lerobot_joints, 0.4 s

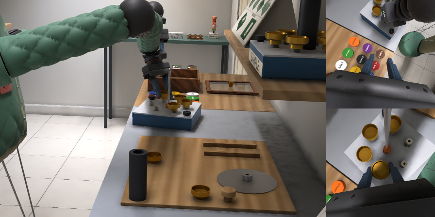R joints 110 -19 -106 81 -86 94 -39, 620 389 89, 35 -34 -87, -70 -71 0, 46. L joints 123 95 -107 110 117 -91 -56, 571 599 197, 12 -47 -88, -97 -25 1, 37. Torso joints 530. Base. Camera 712 -1442 547, -5 96 -27, 100 6 3
{"right_j1.pos": 110.0, "right_j2.pos": -19.5, "right_j3.pos": -105.7, "right_j4.pos": 81.1, "right_j5.pos": -85.9, "right_j6.pos": 94.0, "right_j7.pos": -38.6, "right_grip.pos": 42, "left_j1.pos": 123.4, "left_j2.pos": 94.6, "left_j3.pos": -106.7, "left_j4.pos": 109.9, "left_j5.pos": 117.3, "left_j6.pos": -90.9, "left_j7.pos": -55.5, "left_grip.pos": 33, "t1.pos": 529.6, "forward.pos": 0.0, "left.pos": 0.0, "turn_left.pos": 0.0}

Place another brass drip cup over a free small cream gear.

{"right_j1.pos": 109.2, "right_j2.pos": -19.9, "right_j3.pos": -106.4, "right_j4.pos": 80.9, "right_j5.pos": -86.4, "right_j6.pos": 93.6, "right_j7.pos": -38.4, "right_grip.pos": 32, "left_j1.pos": 123.4, "left_j2.pos": 94.6, "left_j3.pos": -106.8, "left_j4.pos": 109.7, "left_j5.pos": 117.4, "left_j6.pos": -90.8, "left_j7.pos": -55.7, "left_grip.pos": 33, "t1.pos": 529.2, "forward.pos": 0.0, "left.pos": -0.1, "turn_left.pos": 0.0}
